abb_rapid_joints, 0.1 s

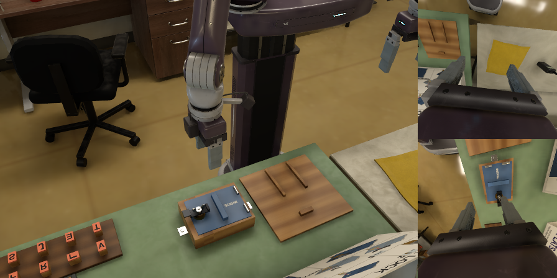R joints 31 40 24 81 1 36 51, 441 -415 208, -1 2 -100, 99 11 -1, 59. L joints -16 22 9 111 0 38 17, 411 85 324, 0 0 -100, 0 100 0, 94. Torso joints 889. Base. Camera 1000 -579 818, -69 20 -70, 30 95 -2
T_ROB_R: MoveAbsJ [31.0,39.9,23.9,80.8,1.1,36.3,51.5], vmax, fine, tool0;
T_ROB_R: g_MoveTo 59.5;
T_ROB_L: MoveAbsJ [-16.5,21.6,8.8,111.3,-0.1,38.3,16.6], vmax, fine, tool0;
T_ROB_L: g_MoveTo 94.0;
Set_torso [888.7];
Set_base [0.0,0.0,0.0];

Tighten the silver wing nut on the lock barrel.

Stop;
